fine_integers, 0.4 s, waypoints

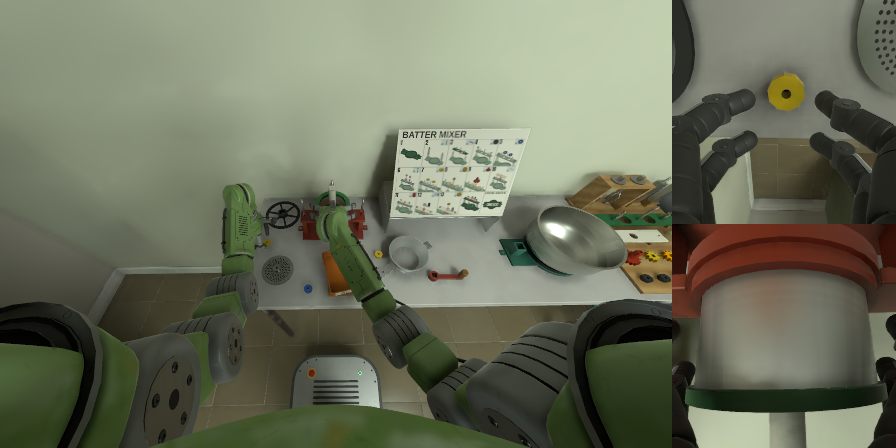R 648 10 135, 77 1 -64, -1 100 0, 126, tips 19 -82 142, 18 82 142, -18 82 142, -18 -82 142. L 574 297 40, 0 0 -100, -100 -1 0, 43, tips 19 30 147, 18 -29 147, -18 -29 147, -18 30 147. Base. Head 0 55. Camera 107 1 808, 58 0 -82, 0 -100 0
64838,978,13478,-80,22702,59,12610,1886,-8233,14164,1842,8152,14206,-1842,8190,14190,-1842,-8157,14199,57434,29714,4010,-22298,22088,-35,4330,1872,3005,14663,1842,-2924,14686,-1842,-2924,14666,-1842,2971,14650,0,0,0,-49,9549

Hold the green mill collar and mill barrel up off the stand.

64847,996,13485,-84,22702,59,12044,1886,-6865,14708,1842,6592,14671,-1842,7812,14395,-1842,-7772,14402,57439,29709,4003,-22299,22088,-28,4335,1872,2994,14661,1842,-2935,14680,-1842,-2888,14689,-1842,2981,14644,6,-8,1,-35,9550
